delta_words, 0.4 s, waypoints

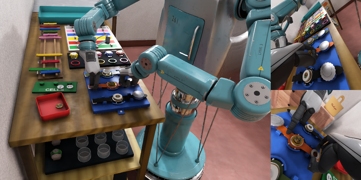R -111 474 679, 0 100 0, 28 0 -96, 16, tips 17 25 107, 17 67 108, 7 45 63. L 21 469 654, -2 100 2, 66 3 -75, 0, tips 33 -78 94, 29 -110 121, 5 -40 64. Base. Camera 1297, 6 57 82, 99 -11 0

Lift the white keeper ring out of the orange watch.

R right 0 open 5t500497500i499505500m500499505 L right 3 down 9 near 3 tipnear 2 tipright 2t500500500i498515505m500500500 B500500500
